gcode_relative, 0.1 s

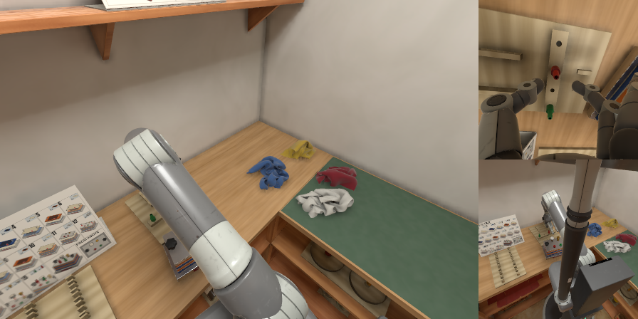R 692 23 970, -7 -3 -100, -94 -34 8, 47, tips 0 -36 176, 30 121 160, 0 34 178, -30 123 158. Base. Head -35 41. Camera 9 109 1718, 62 -43 -66, -57 -82 0

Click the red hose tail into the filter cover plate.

G91 G1 X0.1 Y-0.7 Z-2.2 A0.0 B0.0 C0.0 S43.9
M100 (thumb) 0.0 2.9 0.0
M100 (middle) 0.0 -3.6 0.0
